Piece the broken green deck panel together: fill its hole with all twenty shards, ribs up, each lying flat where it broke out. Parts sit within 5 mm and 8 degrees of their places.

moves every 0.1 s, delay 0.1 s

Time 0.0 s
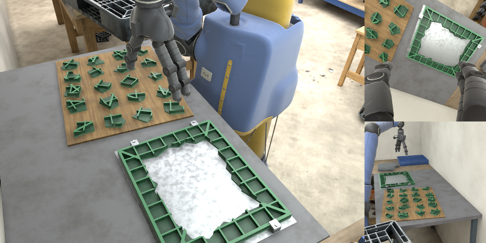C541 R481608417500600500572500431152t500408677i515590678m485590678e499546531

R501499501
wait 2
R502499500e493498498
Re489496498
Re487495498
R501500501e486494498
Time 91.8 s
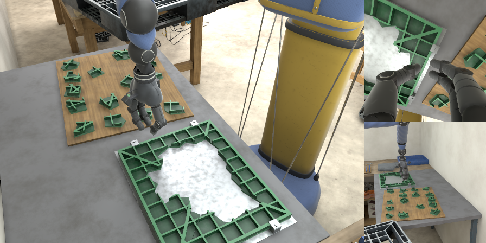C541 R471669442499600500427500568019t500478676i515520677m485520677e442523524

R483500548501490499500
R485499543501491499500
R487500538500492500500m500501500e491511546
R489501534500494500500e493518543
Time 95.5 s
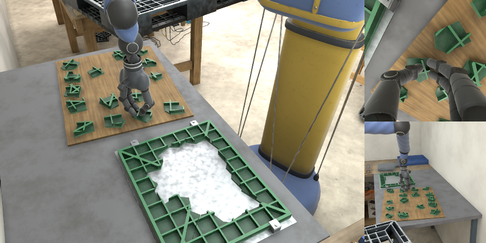C541 R459682476500600501413500550009t500484677i515512678m485519679e434535561

Rt500501500i500499500m500499500
Rt500504499i500498499m500496499
Rt500507498i500497498m500494498
Rt500509496i500495497m500492497
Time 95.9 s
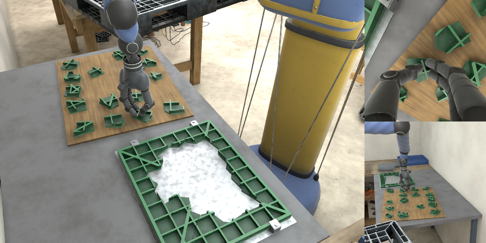C541 R459682476500600501413499550007t500484676i515509678m485518678e434535561

Rt500505498i500498499m500495498
Rt500502499
Rt500502499m500495498
R501496500t500503499i500499500
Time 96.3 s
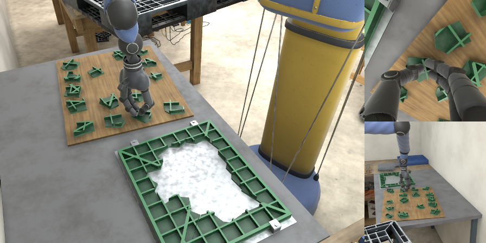C541 R459682476500600501413499550003t500486676i515507677m485517678e434535561

R501494500t500504499m500494499
R502492500
R502489500
R501486500t500505498i500498499m500494498
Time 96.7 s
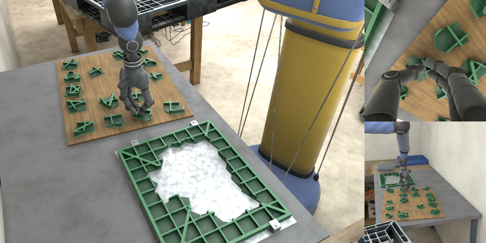C541 R459680476500600501413499550003t500486676i515507677m485517678e434534561

R501486499
R501487500
R501489500e500492501
R502493500
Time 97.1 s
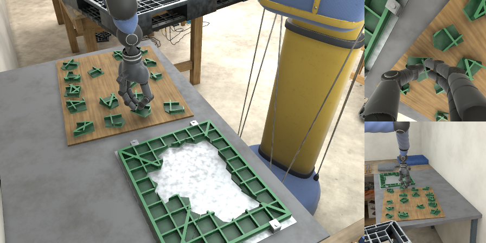C541 R459674476500600501413499550003t500486676i515507677m485517678e434531563

R502496500
hold
hold
R503493497500507500500
R506488492500515500500
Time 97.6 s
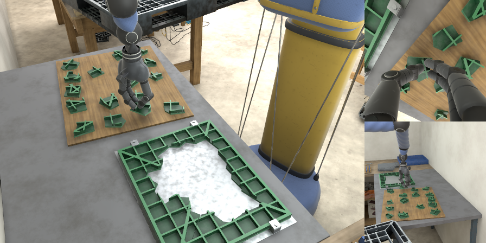C541 R459673476500600501413499550003t500486676i515507677m485517678e434529563

R511488485500524500500
R515491480500533500500t500506498i500497499m500493497
R515494479501537500500t500507497m500492497
R514496480500539500500i500496499
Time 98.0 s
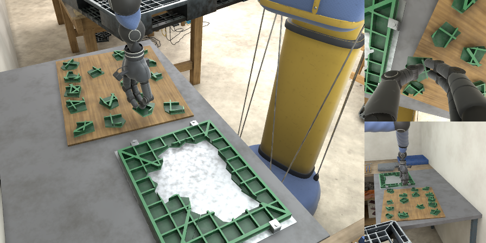C541 R463669470500600501437500578003t500486676i515507677m485517678e434530559

R514498482500539500500i500497499e501508485
R513498483500539500500
R512498484500539500500
R512499484499539500500e502511489
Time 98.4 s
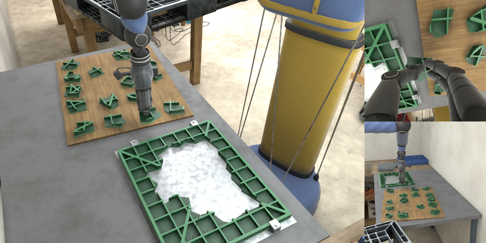C541 R468668462501600501492499600002t500487676i515506677m485516678e435534551

R511499485499539500500
R512498484499540500500
R512499485500539500500
R511498485500538500500e503510488
